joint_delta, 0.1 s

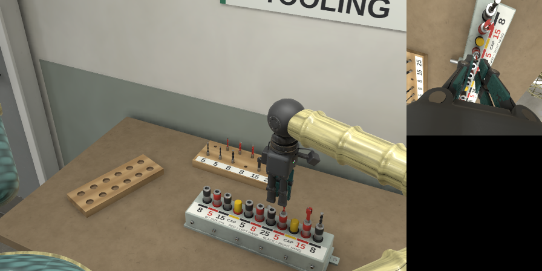R joints 143 75 39 117 -79 -86 -23, 594 -467 164, 0 0 -100, -86 52 0, 16. Torso joints 623. Base. Camera -268 -241 942, 83 -4 -56, -5 -100 -2

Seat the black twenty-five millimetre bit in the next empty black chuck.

R499486524480521481492519 T501 B500500500
